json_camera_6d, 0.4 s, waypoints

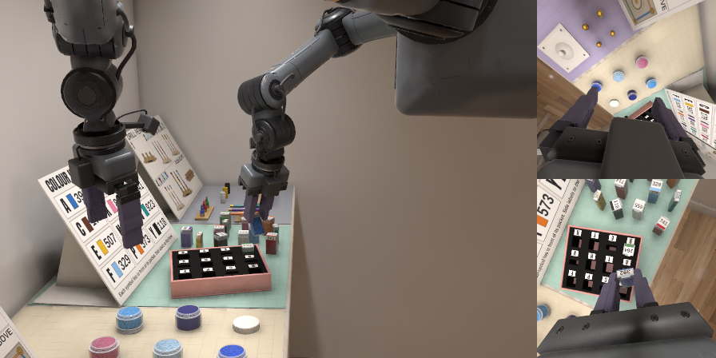R -27 77 1292, -18 82 54, 87 -12 48, 26. L -228 68 863, 2 91 42, -68 -30 67, 94. Base. Camera 533, -1 -97 -24
{"right": {"position": [-0.027, 0.077, 1.292], "rotation": [-0.463, -0.552, 0.693, 0.868, -0.123, 0.482], "gripper": 0.026}, "left": {"position": [-0.228, 0.068, 0.863], "rotation": [-0.735, 0.303, -0.607, -0.678, -0.297, 0.672], "gripper": 0.094}, "base": [0.000, 0.000, 0.000]}

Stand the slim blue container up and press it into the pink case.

{"right": {"position": [-0.027, 0.076, 1.294], "rotation": [-0.463, -0.553, 0.693, 0.868, -0.123, 0.482], "gripper": 0.017}, "left": {"position": [-0.228, 0.067, 0.865], "rotation": [-0.735, 0.303, -0.607, -0.678, -0.297, 0.672], "gripper": 0.094}, "base": [-0.014, 0.023, 0.012]}
